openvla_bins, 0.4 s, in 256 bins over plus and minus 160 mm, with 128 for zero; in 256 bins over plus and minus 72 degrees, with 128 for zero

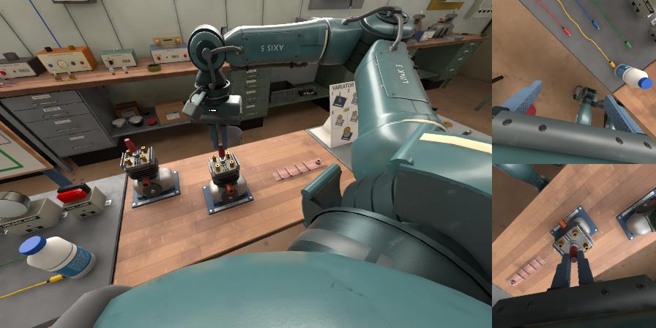R -67 -52 437, 0 71 70, -100 -5 6, 13. L -532 208 128, 1 71 70, 61 -56 56, 110. Base. Head -40 45. Camera 497, 0 -71 -71

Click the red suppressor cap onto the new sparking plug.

129 135 136 128 128 128 0 128 128 128 128 128 128 255 128 128 128 128 128
